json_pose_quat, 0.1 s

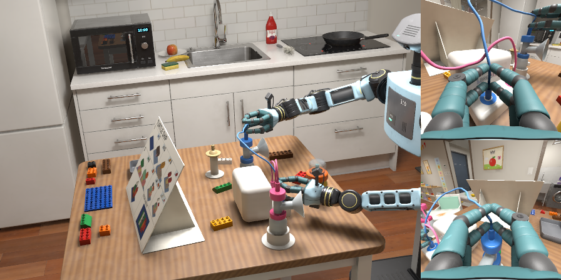R 675 -15 222, 85 53 0, 53 -85 0, 0, tips 19 -4 131, 19 5 133, -19 9 131, -19 -8 131. L 615 219 97, 78 -62 2, -63 -78 4, 0, tips 19 6 133, 19 -11 133, -19 -12 131, -19 5 131. Base. Camera 995 1586 880, -11 -91 -40, -99 14 -6
{"right": {"position": [0.675, -0.015, 0.222], "rotation": [0.193, -0.679, -0.193, -0.682], "gripper": 0.000, "thumb": [0.019, -0.004, 0.131], "index": [0.019, 0.005, 0.133], "middle": [-0.019, 0.009, 0.131], "ring": [-0.019, -0.008, 0.131]}, "left": {"position": [0.615, 0.219, 0.097], "rotation": [0.249, 0.666, -0.220, 0.668], "gripper": 0.000, "thumb": [0.019, 0.006, 0.133], "index": [0.019, -0.011, 0.133], "middle": [-0.019, -0.012, 0.131], "ring": [-0.019, 0.005, 0.131]}, "base": [0.000, 0.000, 0.000]}

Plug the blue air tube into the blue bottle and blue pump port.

{"right": {"position": [0.675, -0.015, 0.221], "rotation": [0.193, -0.678, -0.193, -0.683], "thumb": [0.019, 0.008, 0.122], "index": [0.019, -0.017, 0.116], "middle": [-0.019, -0.013, 0.117], "ring": [-0.019, 0.014, 0.117]}, "left": {"position": [0.614, 0.219, 0.096], "gripper": 0.001, "thumb": [0.019, 0.003, 0.130], "index": [0.019, -0.005, 0.129], "middle": [-0.019, -0.010, 0.129], "ring": [-0.019, 0.004, 0.129]}}
